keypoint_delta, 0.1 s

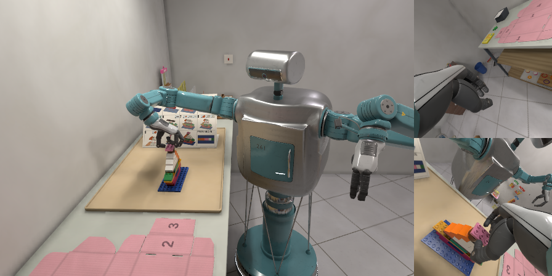R -173 453 961, -1 100 4, 100 2 -7, 24, tips 16 18 108, 17 71 108, 6 44 67. L 372 417 566, 0 100 0, 47 0 88, 16, tips 15 -31 124, 21 -62 125, 4 -63 126. Base. Camera 617, -2 40 92, 100 5 0

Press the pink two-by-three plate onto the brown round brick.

R499490509521501490484499491t502513498i501488499m500500508 L500500500498500497502500505t501500500i500501500m500500500 B500500500
